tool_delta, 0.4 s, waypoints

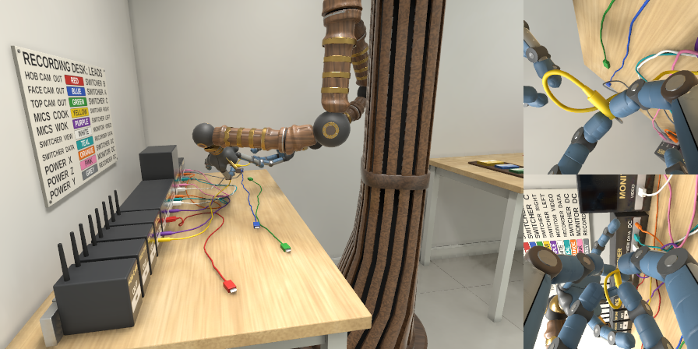R -32 254 1344, -96 15 -25, 29 69 -66, 29, tips 0 -25 179, 24 0 179, 0 24 179, -25 0 179. L -122 287 1262, 26 56 78, -9 82 -56, 6, tips 0 12 161, 115 0 177, -1 -13 161, -115 0 177. Base. Camera 436, -1 25 97, 100 3 0

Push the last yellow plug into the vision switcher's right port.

R500500500500500500499t500500500i500500500m500500500r500500501 L504498494466498502494t500496496i501500500m501507495r500500500 B500500500
